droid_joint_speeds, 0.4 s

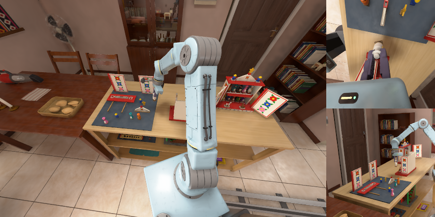R joints 16 32 19 99 -8 58 71, 578 29 206, 2 27 -96, 100 -3 1, 13. Torso joints 526. Base. Head -19 49. Camera 14 159 710, 62 -21 -76, -32 -95 0

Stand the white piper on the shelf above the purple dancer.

[0.34, -0.03, -0.14, -0.07, 0.03, 0.13, -0.14, 1.00, 0.001, 0.000, 0.000, 0.000, 0.00, 0.00]
